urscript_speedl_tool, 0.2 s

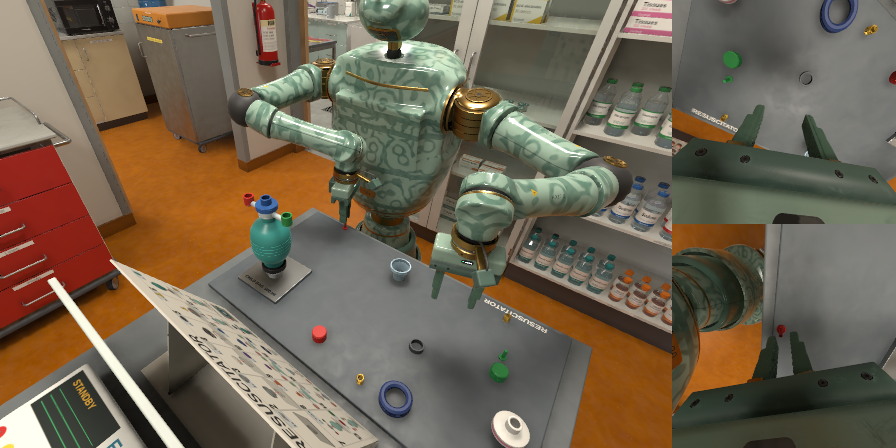R 35 564 778, 0 100 0, -33 0 -94, 18. L 226 479 413, 0 100 0, -94 0 35, 54. Base. Camera 625, 1 61 79, 100 -2 0

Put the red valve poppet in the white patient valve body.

speedl(in_tool([0.000, 0.000, 0.000, 0.00, 0.00, 0.00]), a=5) # right
rq_move(213) # right
speedl(in_tool([0.014, -0.169, 0.075, -0.02, -0.01, -0.46]), a=5) # left
rq_move(130) # left
set_base([0.000, 0.000, 0.00])
